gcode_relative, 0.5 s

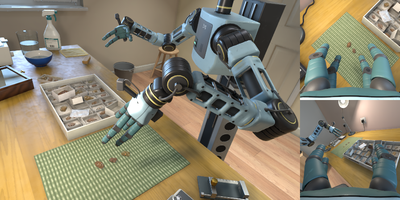R 500 -117 249, 15 98 -13, 92 -18 -36, 112, tips 19 -66 131, 19 66 131, -19 66 131, -19 -66 131. L 437 468 170, 56 -12 -82, -21 -98 0, 92, tips 19 51 136, 19 -58 135, -19 -32 140, -19 32 141. Camera 409 887 531, -9 -84 -53, -99 4 10

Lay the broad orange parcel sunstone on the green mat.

T2 G91 G1 X0.0 Y0.0 Z0.0 A0.0 B0.0 C0.0 S107.8
T2 M100 (thumb) 0.0 9.0 -2.3
T2 M100 (index) 0.0 -3.4 -1.4
T2 M100 (middle) 0.0 -2.6 0.0
T2 M100 (ring) 0.0 2.7 0.0
